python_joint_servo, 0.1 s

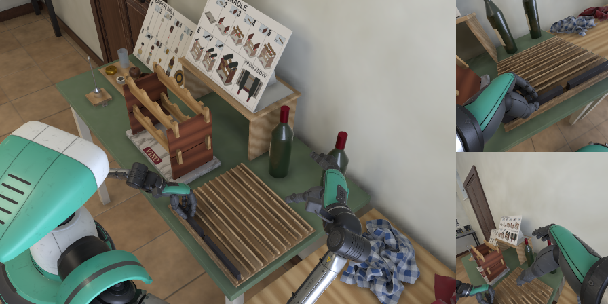R joints 68 56 -9 82 -65 79 -166, 511 -294 1315, -1 85 -53, 88 26 40, 96, tips 15 -12 123, 21 106 124, 4 106 125, -13 107 122, -28 104 102. L joints 22 48 -39 135 28 -67 61, 407 65 889, 1 -37 -93, -99 10 -5, 7, tips 16 -35 124, 22 -58 126, 4 -57 125, -12 -54 122, -28 -54 109. Torso joints 262. Base. Camera -35 -736 2087, 42 56 -71, 79 -61 0
right.servo_j([1.179, 0.973, -0.161, 1.431, -1.137, 1.386, -2.889])
right.gripper.move(0.096)
right.move_thumb(0.015, -0.012, 0.123)
right.move_index(0.021, 0.106, 0.124)
right.move_middle(0.004, 0.106, 0.125)
right.move_ring(-0.013, 0.107, 0.122)
right.move_little(-0.028, 0.104, 0.102)
left.servo_j([0.381, 0.838, -0.684, 2.351, 0.488, -1.164, 1.071])
left.gripper.move(0.007)
left.move_thumb(0.016, -0.035, 0.124)
left.move_index(0.022, -0.058, 0.126)
left.move_middle(0.004, -0.057, 0.125)
left.move_ring(-0.012, -0.054, 0.122)
left.move_little(-0.028, -0.054, 0.109)
torso.move(0.262)
base.move(0.000, 0.000, 0.000)

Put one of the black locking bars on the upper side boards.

left.servo_j([0.416, 0.834, -0.664, 2.380, 0.526, -1.219, 1.074])
left.gripper.move(0.000)
left.move_thumb(0.016, -0.051, 0.119)
left.move_index(0.021, -0.048, 0.122)
left.move_middle(0.004, -0.052, 0.123)
left.move_ring(-0.012, -0.052, 0.121)
